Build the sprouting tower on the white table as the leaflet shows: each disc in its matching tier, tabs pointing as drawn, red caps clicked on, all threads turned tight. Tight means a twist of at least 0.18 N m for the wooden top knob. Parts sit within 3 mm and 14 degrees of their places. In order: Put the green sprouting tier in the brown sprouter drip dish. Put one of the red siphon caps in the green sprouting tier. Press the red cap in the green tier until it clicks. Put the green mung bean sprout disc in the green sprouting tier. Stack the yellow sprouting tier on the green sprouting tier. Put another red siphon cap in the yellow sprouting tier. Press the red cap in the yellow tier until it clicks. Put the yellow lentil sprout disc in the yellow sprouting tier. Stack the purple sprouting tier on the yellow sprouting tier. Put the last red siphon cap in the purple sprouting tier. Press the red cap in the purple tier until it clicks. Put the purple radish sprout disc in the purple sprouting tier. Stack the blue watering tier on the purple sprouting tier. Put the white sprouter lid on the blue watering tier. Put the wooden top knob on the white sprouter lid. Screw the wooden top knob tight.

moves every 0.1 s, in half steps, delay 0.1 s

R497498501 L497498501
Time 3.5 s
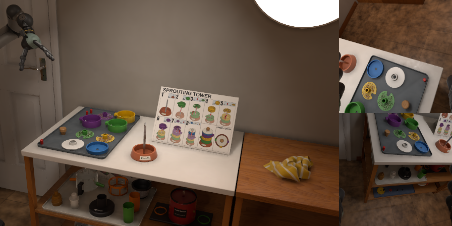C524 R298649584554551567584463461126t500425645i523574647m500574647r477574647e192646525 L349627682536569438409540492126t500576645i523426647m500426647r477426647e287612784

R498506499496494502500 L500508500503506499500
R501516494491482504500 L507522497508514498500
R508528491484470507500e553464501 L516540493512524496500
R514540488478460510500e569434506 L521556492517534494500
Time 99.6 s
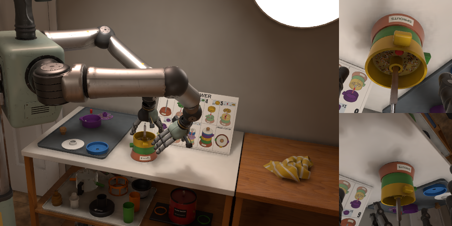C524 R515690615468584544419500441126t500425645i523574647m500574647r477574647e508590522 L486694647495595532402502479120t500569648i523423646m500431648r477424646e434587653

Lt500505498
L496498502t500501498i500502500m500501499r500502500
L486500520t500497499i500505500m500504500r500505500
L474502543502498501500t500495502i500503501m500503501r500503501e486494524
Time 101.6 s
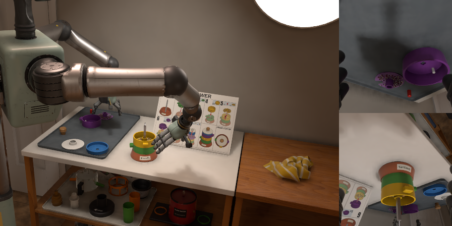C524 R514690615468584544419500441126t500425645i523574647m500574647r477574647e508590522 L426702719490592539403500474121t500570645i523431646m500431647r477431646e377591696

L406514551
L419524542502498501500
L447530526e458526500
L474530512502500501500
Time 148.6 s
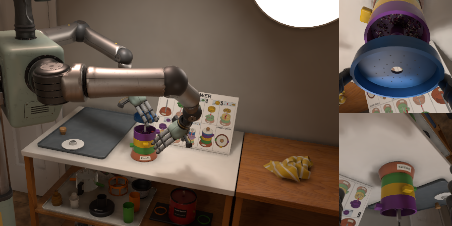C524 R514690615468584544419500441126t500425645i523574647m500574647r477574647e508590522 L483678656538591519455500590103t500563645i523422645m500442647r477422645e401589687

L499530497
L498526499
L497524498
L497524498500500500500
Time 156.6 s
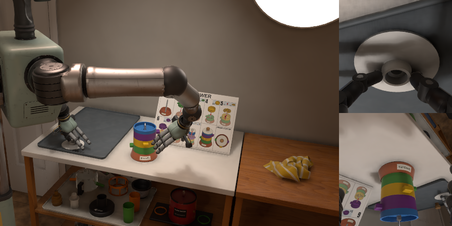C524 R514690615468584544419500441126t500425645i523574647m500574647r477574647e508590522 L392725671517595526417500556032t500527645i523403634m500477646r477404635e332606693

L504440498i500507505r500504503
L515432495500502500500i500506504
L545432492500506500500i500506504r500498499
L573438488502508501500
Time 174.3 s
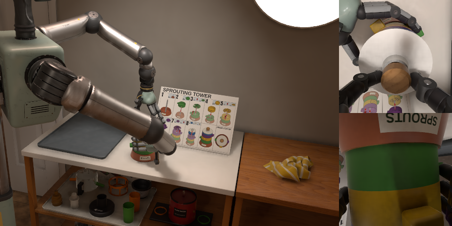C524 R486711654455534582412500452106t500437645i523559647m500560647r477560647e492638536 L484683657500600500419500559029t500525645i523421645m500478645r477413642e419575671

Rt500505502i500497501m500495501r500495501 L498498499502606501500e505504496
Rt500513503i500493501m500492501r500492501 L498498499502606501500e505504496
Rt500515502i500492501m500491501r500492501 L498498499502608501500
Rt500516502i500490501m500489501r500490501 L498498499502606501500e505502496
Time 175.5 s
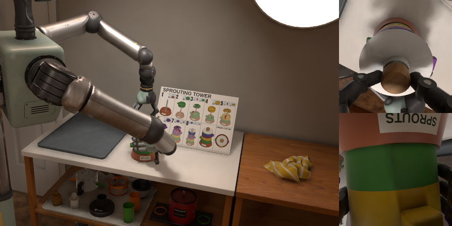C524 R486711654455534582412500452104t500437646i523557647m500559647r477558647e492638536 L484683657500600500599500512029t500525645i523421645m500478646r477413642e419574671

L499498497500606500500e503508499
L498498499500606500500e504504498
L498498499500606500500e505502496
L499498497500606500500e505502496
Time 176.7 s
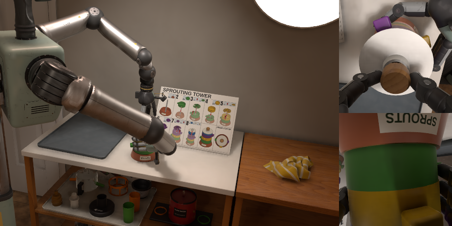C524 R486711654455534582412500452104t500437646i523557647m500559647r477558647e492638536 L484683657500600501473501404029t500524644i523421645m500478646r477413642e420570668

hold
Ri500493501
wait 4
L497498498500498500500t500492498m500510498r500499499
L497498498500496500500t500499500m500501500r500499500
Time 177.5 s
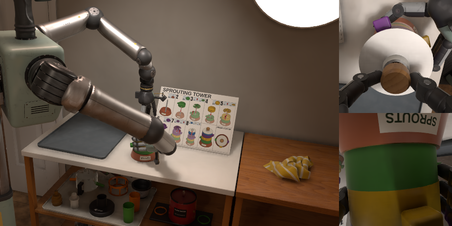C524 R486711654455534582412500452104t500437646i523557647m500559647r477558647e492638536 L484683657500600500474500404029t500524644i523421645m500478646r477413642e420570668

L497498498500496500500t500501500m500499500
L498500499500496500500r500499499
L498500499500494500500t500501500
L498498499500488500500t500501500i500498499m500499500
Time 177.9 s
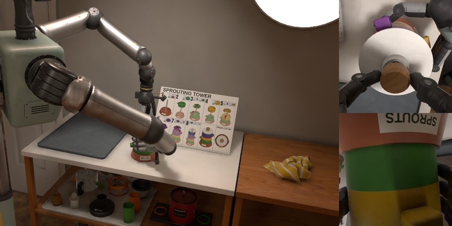C524 R486711654455534582412500452104t500437646i523557647m500559647r477558647e492638536 L484683657500600500476500403032t500526645i523421645m500475646r477414642e420570668

L498498499500454500500t500505500i500497499m500495500r500497499
L498498499500414500500t500507500i500487493m500493500r500491494
R496498500 L497500498500396500500i500483489r500489492
L497498498501394498500t500503500i500485490m500497500r500491493
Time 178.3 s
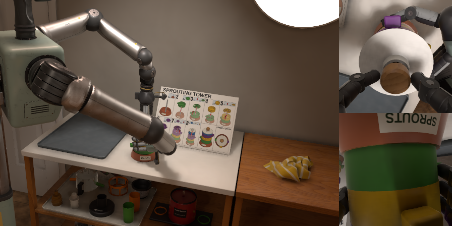C524 R486711654455534582412500452104t500437646i523557647m500559647r477558647e492638536 L484683657500600500510500401039t500529645i523417643m500472646r477410639e419573670

L497498498501394498500i500489491r500494495
L498498499501394498500i500492494
L498500499500394500500i500496496r500496497
L498500499500394500500i500497498r500496497
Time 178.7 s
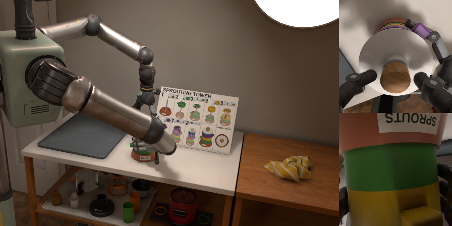C524 R486711654455534582412500452104t500437646i523557647m500558647r477558647e492638536 L484683657500600500579500438045t500532645i523402633m500469646r477405636e418579673

L497498498501394498500i500496496r500495496
L497498498501394498500r500496497e504508498
L497498498500394500500r500496496
L498496499500394500500e505502496
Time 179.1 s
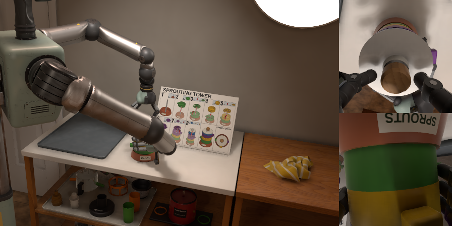C524 R486711654455534582412500452104t500437646i523557647m500558647r477558647e492638536 L484683657500600500599500513045t500532645i523399630m500469646r477401632e417583674

R498498499 L497498501501394498500r500496496e505504496
L498498499501392498500r500498498e506500494
L497500498500394500500e505502496
L498498499499394497500e506498494
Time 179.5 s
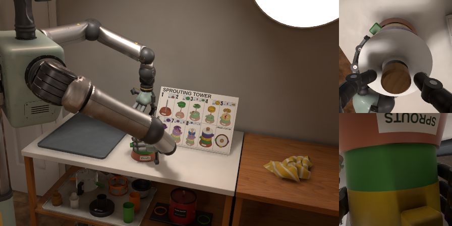C524 R486711654455534582412500452104t500437645i523557647m500558647r477558647e492638536 L484683657500600500560500580045t500532645i523398629m500469646r477401633e417584674

L498498499501392498500
L498498499500394500500r500498498e505504496
L497498498500394500500e505502496
L498498499501394498500e505502496
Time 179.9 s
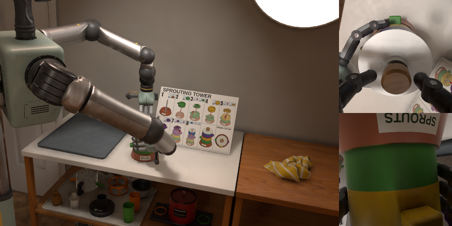C524 R486711654455534582412500452104t500437646i523557647m500558647r477558647e492638536 L484683657500600500485500599045t500532645i523398629m500469646r477403634e417584674

L496498500501394498500e504506498
L497498498499394497500e505502496
L498498499499394497500e506498494
L498498499500394500500e506502494
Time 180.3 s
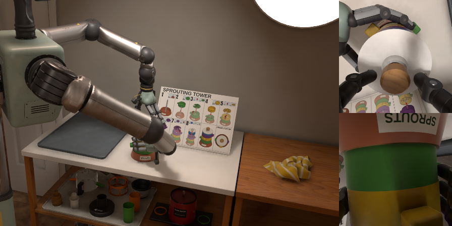C524 R486711654455534582412500452104t500437646i523557647m500558647r477558647e492638536 L484683657500600500419500558045t500532645i523398629m500469646r477404635e417584675

L498498499500392500500e506502494
L497498498501392498500e505504496
L497498498501394498500
L497500498499402497500
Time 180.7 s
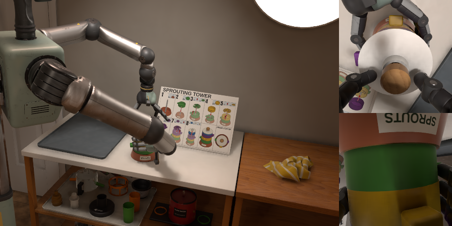C524 R486711654455534582412500452104t500437646i523557647m500558647r477558647e492638536 L484683657500600500402500482045t500532645i523398629m500469646r477404635e417583674

L498500499498438499500
L498498499500476500500
hold
hold
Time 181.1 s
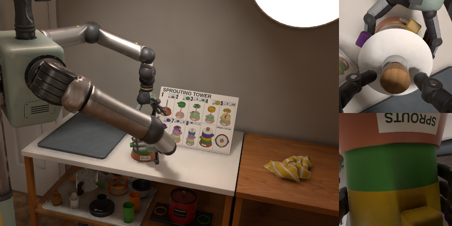C524 R486711654455534582412500452104t500437646i523557647m500558647r477558647e492638536 L484683657500600500421500439045t500532645i523398629m500469646r477404635e417587675

hold
Rt500516502i500494500
L498498499500502500500t500497500m500503500r500493494
L498498499500504500500t500493500m500506500
L498498499500504500500t500490500m500509500
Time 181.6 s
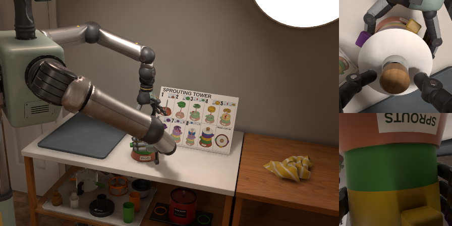C524 R486711654455534582412500452104t500437646i523557647m500558647r477558647e492638536 L484683657500600500420500439045t500532645i523398629m500469646r477404635e417587675

L498498499500504500500t500495500m500504500
L498498499500506500500t500495500m500504500
Lt500498499i500500501m500504499
L497498498500526500500t500493498i500503503m500511497r500501500e507492492
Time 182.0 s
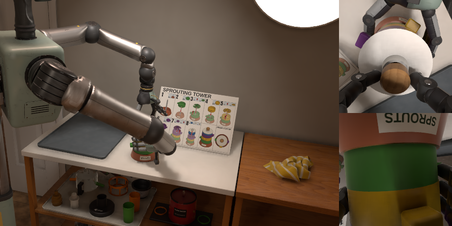C524 R486711654455534582412500452104t500437646i523557647m500558647r477558647e492638536 L484683657500600500418500442033t500526645i523398629m500475646r477399631e417587675

L497498498500568500500t500488496i500506505m500518494r500504503
L498498499500598500500t500487496i500506505m500519494r500507505e509478489
L498498499500606500500t500487496i500506505m500520494r500506504
L498498499500606500500i500506505m500519494r500503502e507472488
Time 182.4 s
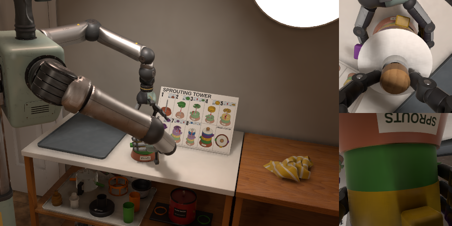C524 R486711655455534582412500452104t500437646i523557647m500558647r477558647e492638536 L484683657500600500402500482030t500524645i523402633m500476646r477406637e417584674

L497498498500606500500i500507505r500501500
L497498498499606502500i500507505r500499499
L498498499499606502500i500507504
L498498499500606500500i500507504r500497498
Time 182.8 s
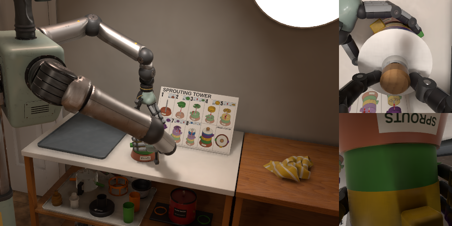C524 R486711654455534582412500452104t500437646i523557647m500558647r477558647e492638536 L484683657500600500418500557030t500524645i523409638m500477646r477414642e418578673

L497498498500604500500
L497498498502606501500i500506503e509494489
L498498496502606501500e506502494
L497498498500606500500i500505502e504506498
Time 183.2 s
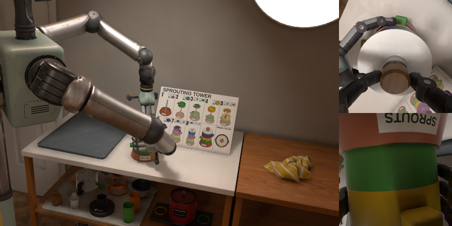C524 R486711654455534582412500452104t500437646i523557647m500558647r477558647e492638536 L484683657500600500483500599030t500525645i523416642m500477646r477415642e419574671

L497498498500608500500i500504502
L497498498500604500500e509504493
L499498497502606501500e507510497
L498498499502606501500e508508495
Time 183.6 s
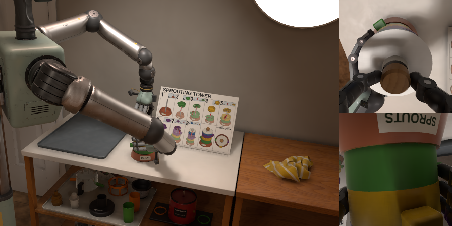C524 R486711654455534582412500452104t500437646i523557647m500558647r477558647e492638535 L484683657500600500558500581030t500525645i523421645m500477646r477415642e419574670

L497498498500606500500e504504498
L497498498499608502500e504506498
L498498499499608502500e504506498
L497498498500606500500e504504498
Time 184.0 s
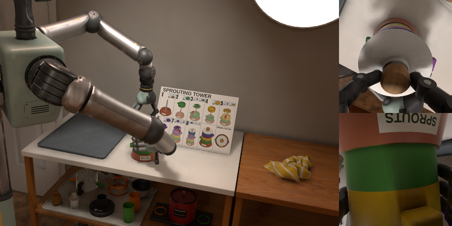C524 R486711654455534582412500452104t500437646i523557647m500558647r477558647e492638536 L484683657500600500599500515030t500525645i523422645m500477646r477415642e419574671

L497498498500604500500e505502496
L497498498500606500500e504504498
L498498499500604500500e505504496
L498498499500606500500e505502496
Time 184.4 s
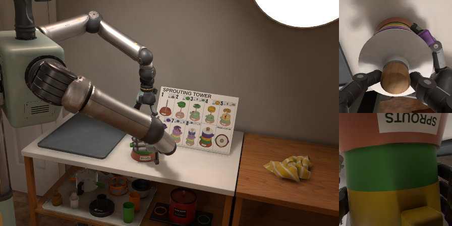C524 R486711654455534582412500452104t500437646i523557647m500558647r477558647e492638536 L484683657500600500580500441030t500525645i523422645m500477646r477414642e419574671

L497498498502606501500e504506498
L497500498500608500500
L498498499500606500500
L498498499500584500500
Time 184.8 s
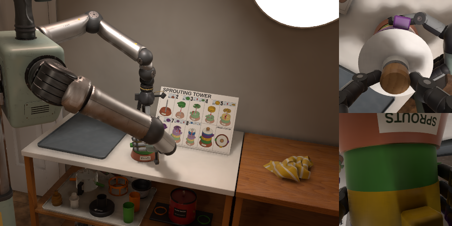C524 R486711654455534582412500452104t500437646i523557647m500558647r477558647e492638536 L484683657500600500514500401030t500524645i523422645m500477646r477414642e419574670

L498498499500540500500
hold
hold
L498498499500498500500t500490497m500514495r500498499
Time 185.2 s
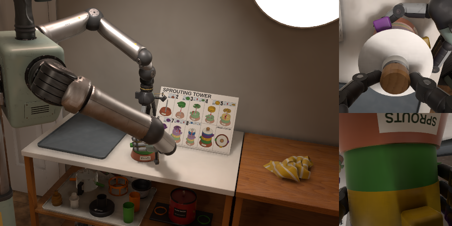C524 R486711654455534582412500452104t500437646i523557647m500558647r477558647e492638536 L484683657500600500476500403030t500524645i523422645m500477646r477414642e420571669

L498498499500496500500t500497499m500505499r500499500
L498498499500494500500t500501500m500499500
L498498499500494500500
L498500499500494500500t500501500m500499500
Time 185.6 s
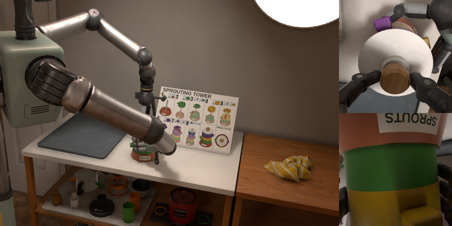C524 R486711654455534582412500452104t500437646i523557647m500558647r477558647e492638536 L484683657500600500478500402032t500525645i523422645m500476646r477414642e420571669

L498500499500488500500t500501500
L497498498501454498500t500503500i500498499m500497500r500498499
L497498498501416498500t500507500i500491495m500495500r500493495
L496498500500398500500t500506500i500486492m500495500r500490493
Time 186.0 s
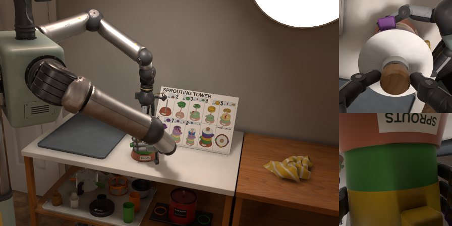C524 R486711654455534582412500452104t500437646i523557647m500558647r477558647e492638536 L484683656500600500495500400035t500527645i523422645m500474647r477415643e419573670

L497498501500394500500i500482489r500487490
L498500499500396500500i500485490r500488491
L498500499501394498500i500489492
L498498499501394498500i500494495r500495496
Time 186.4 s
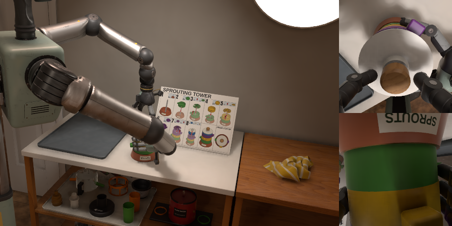C524 R486711654455534582412500452104t500437646i523557647m500558647r477558647e492638536 L484683657500600500567500425045t500532645i523404635m500469647r477403634e418579673

L498498496500394500500
L497498498500394500500i500498498e502516501
L498500499501392498500r500499499e504506498
L498498499501394498500e505502496
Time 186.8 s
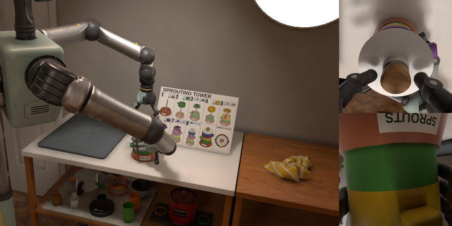C524 R486711654455534582412500452104t500437646i523557647m500558647r477558647e492638536 L484683657500600500600500495045t500533645i523398630m500469647r477398630e417584674

L498498499500394500500i500498498e505504496
L498498499500394500500e505502496
L498498499501394498500e505502496
L497498498501394498500e506498494
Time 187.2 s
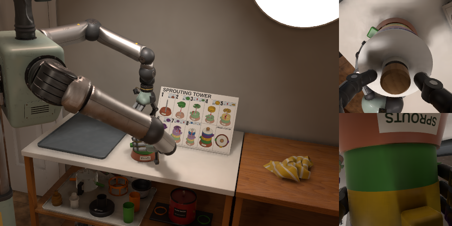C524 R486711654455534582412500452104t500437646i523557647m500558647r477558647e492638536 L484683657500600500573500568045t500533645i523399631m500469647r477399630e417584674

L497498498500394500500
L498498499498394499500e505504496
L497500501501394498500e505504496
L497498498501394498500e506498494
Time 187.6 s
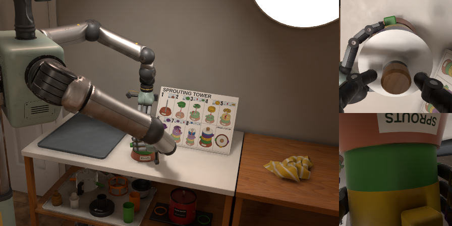C524 R486711654455534582412500452104t500437646i523557647m500558647r477558647e492638536 L484683657500600500503500600045t500533645i523399631m500469647r477399630e417584674

L497498498500394500500
L498496499501392498500e505504496
L498500499501392498500e506500494
L499498497499394497500e506498494
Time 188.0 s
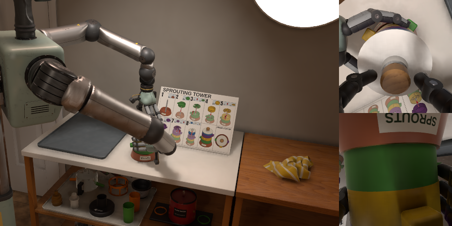C524 R486711654455534582412500452104t500437646i523557647m500558647r477558647e492638536 L484683657500600500430499572045t500533645i523399631m500469647r477399630e417584674

L497498498498394499500e505504496
L496498500500394500500e505502496
L496498500501394498500e505504496
L498498499501394498500e505504496
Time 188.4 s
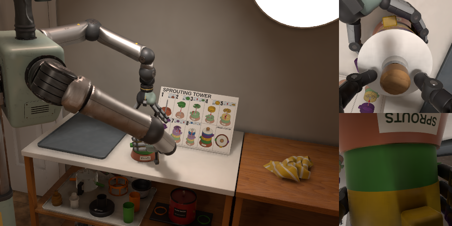C524 R486711654455534582412500452104t500437646i523557647m500558647r477558647e492638536 L484683657500600500400500500045t500533645i523399631m500469647r477399630e417584674

L498500499501402498500
L498498499501440498500
L497498498498478499500e505504496
hold
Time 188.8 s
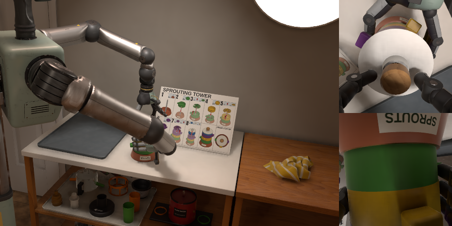C524 R486711654455534582412500452104t500437646i523557647m500558647r477558647e492638536 L484683657500600501421500439045t500533645i523399631m500469647r477399630e417586675

hold
L498500499500502500500t500498500i500498498m500502500
L498498499500504500500t500495500m500505500
L498498499500506500500t500492500m500509500
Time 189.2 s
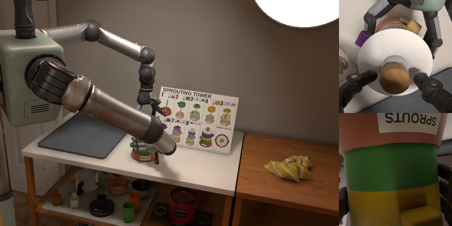C524 R486711654455534582412500452104t500437646i523557647m500558647r477558647e492638536 L484683657500600500421500438045t500532645i523399631m500469647r477399630e417585675

Lt500495500m500505500
L497498498501504498500t500495500m500505500
L497498498501512498500t500495500m500500499
L498498499500548500500t500496499i500498498m500507498r500499499
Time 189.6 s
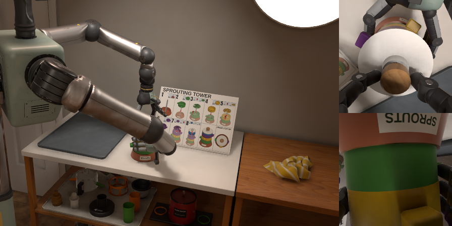C524 R486711654455534582412500452104t500437646i523557647m500558647r477558647e492638536 L484683657500600500419500441034t500527645i523400632m500475647r477399630e417585675

L499498497499586502500t500492497i500501501m500515495r500502502e510482487
L499498497502604501500t500489496i500504504m500521493r500506505
L498498499500606500500i500507505r500508506
L498498499499606502500t500488496i500507505m500519494r500508506e509472485
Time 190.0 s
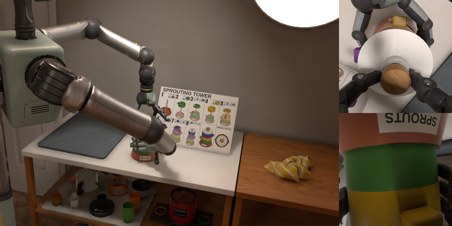C524 R486711654455534582412500452104t500437646i523557647m500558647r477558647e492638536 L484684657500600500400500491030t500525644i523402633m500477646r477401632e418581674

L497498498500604500500i500507505r500506505
L497498498500608500500i500507504r500507504
L498498499499606502500i500507504e510490487
L498498499502606501500i500506503r500502501e508496491
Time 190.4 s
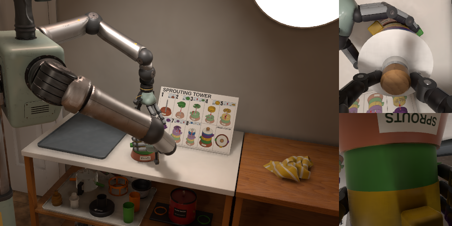C524 R486711654455534582412500452104t500437646i523557647m500558647r477558647e492638536 L484684657500600500424500565029t500525644i523410639m500478646r477409638e418576671

L498498499502606501500i500507504r500497498e506502494
L498498499500606500500e504504498
L498498499500606500500i500506503e505502496
L498498499502606501500e505504496
